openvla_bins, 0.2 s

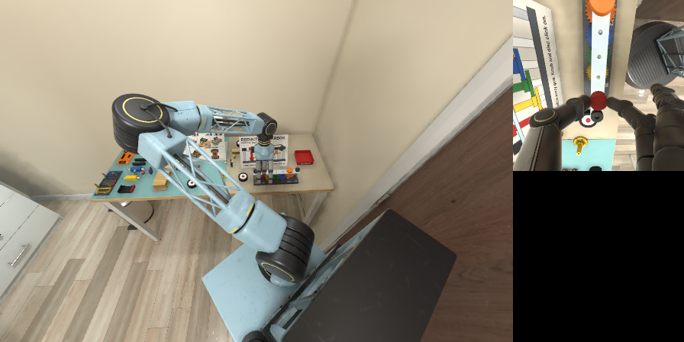R 39 -16 954, 1 68 74, 4 74 -68, 24, tips 0 -25 175, 30 97 176, 0 23 177, -30 102 174. Base. Camera 1635, 0 -64 -77

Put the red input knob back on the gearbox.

129 128 128 128 128 128 16 128 128 128 128 128 128 128 128 128 128 128 128 128 128 128
